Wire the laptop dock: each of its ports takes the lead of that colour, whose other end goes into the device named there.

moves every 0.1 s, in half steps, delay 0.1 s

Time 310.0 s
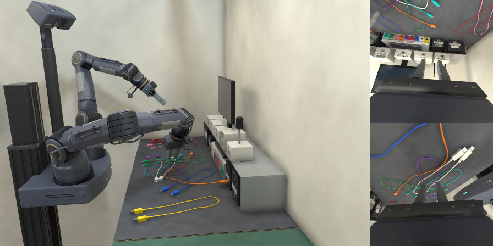C513 R477614577471586542418500443024e446555489 L469561635570571506492500600030e359504666

R456502531500442500500
R454502532499440498500
R456502531499442498500
R453502533499442498500
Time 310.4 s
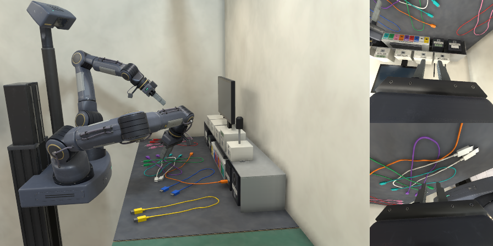C513 R468614584457586526449500414024e453558499 L469561635570571506492500600030e359504666

R454504532499444498500
R449506536500442500500e524516569
R451506537500444500500e522518573
R449508539500444500500e518514573
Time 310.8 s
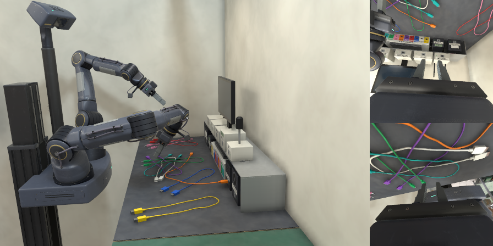C513 R458616591450586506488500401024e458560513 L469561635570571506492500600030e359504666

R452510539499452498500e512510570
R455516537500462500500
R465520530500480500500
R473522521
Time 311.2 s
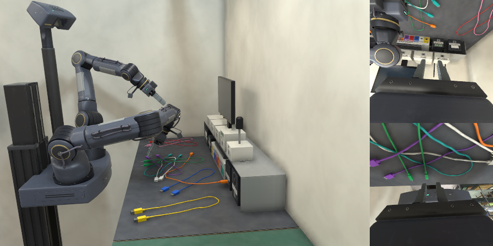C513 R450618598451586491518500402024e461563527 L469561635570571506492500600030e359504666

R485514510
hold
hold
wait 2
R497508500502502499500
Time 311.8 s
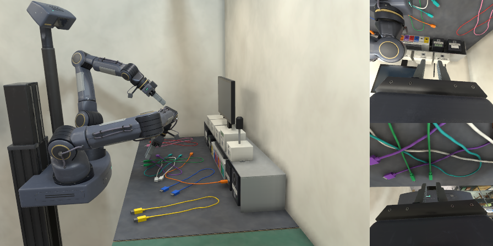C513 R447621601451586489520500402024e462564530 L469561635570571506492500600030e359504666

R494520499502506499500
R494528499500508500500
R496530498500508500500
R496526498500506500500
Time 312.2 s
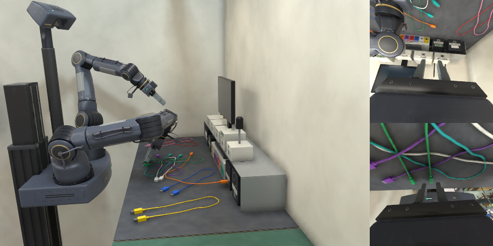C513 R446625601451587491517500401024e462566529 L469561635570571506492500600030e359504666

R496522498
R497516500
R499510498
R499504498
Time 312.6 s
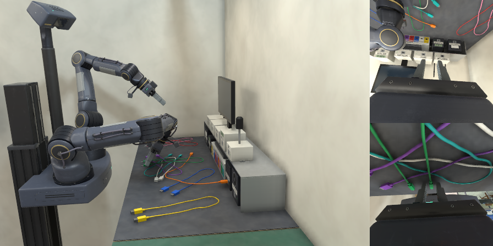C513 R446630601450587493514500401024e462568529 L469561635570571506492500600030e359504666

hold
R497500500500500500476
hold
hold
hold
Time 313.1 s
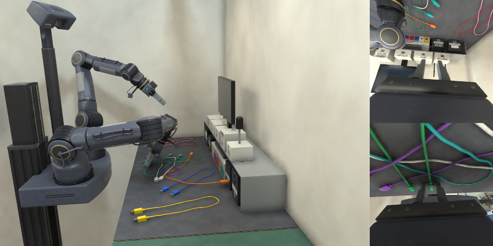C513 R446630601450587493514500401024e462568529 L469561635570571506492500600030e359504666

hold
hold
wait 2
R508478494
R519460489500506500500
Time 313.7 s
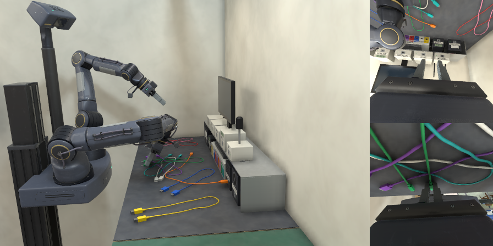C513 R446630601450587493514500401009e462568529 L469561635570571506492500600030e359504666

R533456484500526500500e495484465
R542464483501546502500
R547472479501556502500
R546480482501558502500
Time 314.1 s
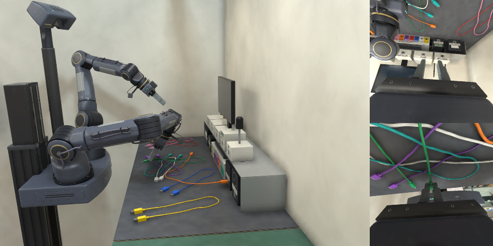C513 R451624599450587499502500400009e461565522 L469561635570571506492500600030e359504666

R546484482500560503500
R544488483501560502500
R543492484501558502500e481494442
R541492486501558502500e480492448
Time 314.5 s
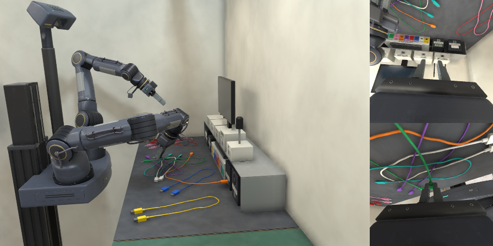C513 R462619595454586523456500410009e458561510 L469561635570571506492500600030e359504666

R541492486501558502500e478488452
R541494486501560502500e475484451
R543496484503560500500
R543496484502560499500
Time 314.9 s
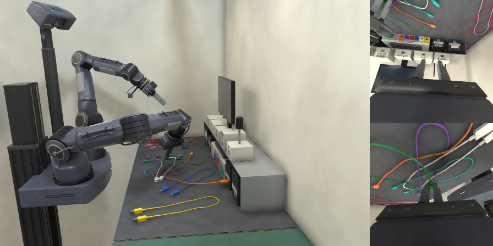C513 R471618592466585541423500437009e453559499 L469561635570571506492500600030e359504666

R540496484500558500500
R542496483501560502500
R543496482503560500500
R543496482502560499500e474464484
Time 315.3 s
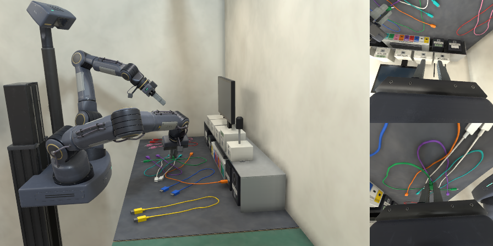C513 R479618589484584551405500470009e448553492 L469561635570571506492500600030e359504666

R543496482502560499500
R542496480502560499500
R544498479502560499500
R543498477502558499500
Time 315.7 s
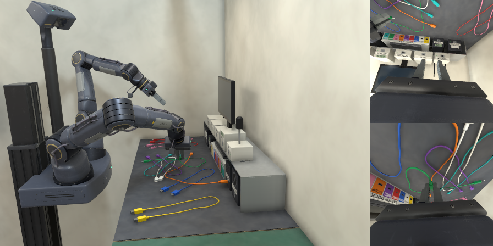C513 R490617584510583554402500519009e442544490 L469561635570571506492500600030e359504666

R544498476502558499500
R544498476502560499500
R544500476502560499500
R545502473502562499500e487442575
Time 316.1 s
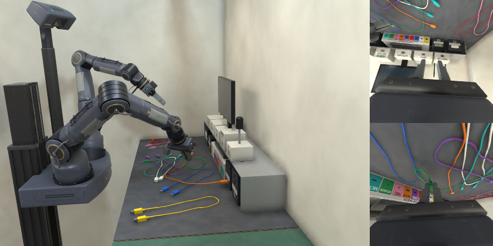C513 R499617580532583546418500557009e438531498 L469561635570571506492500600030e359504666

R545502470502560499500
R547504469502560499500
R549506468500560497500
R552508466500560497500
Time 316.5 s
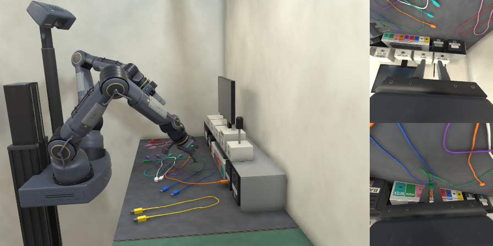C513 R508618575548582532445500583009e436521514 L469561635570571506492500600030e359504666

R550512467499556498500
R544520469499548498500
R534528479499530498500
R526532484500514500500
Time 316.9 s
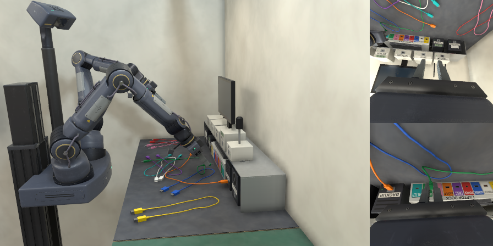C513 R520621568558581508486500599009e438520532 L469561635570571506492500600030e359504666

R514520492
R505506497
hold
R500500500
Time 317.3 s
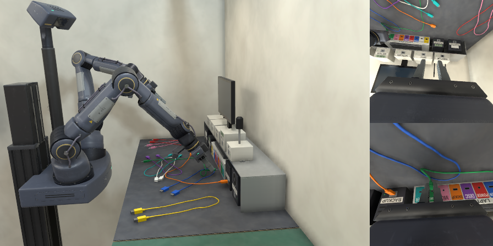C513 R524626566558581505492500600009e441523534 L469561635570571506492500600030e359504666

R500500500
hold
R499498498
hold
hold
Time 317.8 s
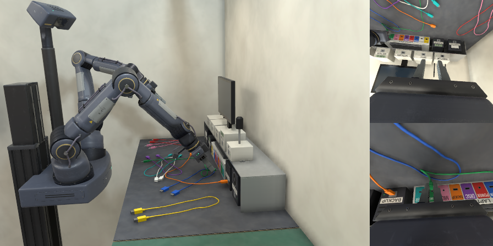C513 R524626566558581505492500600009e441523534 L469561635570571506492500600030e359504666

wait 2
R504500499500502497500
R510502500e506508501
R513500501
R513498498
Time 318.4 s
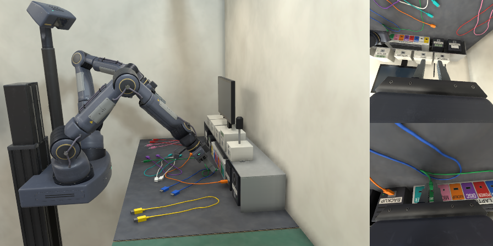C513 R525626566559581504493500600009e442524535 L469561635570571506492500600030e359504666

R513498501
R513500501
R516498501
R517498500
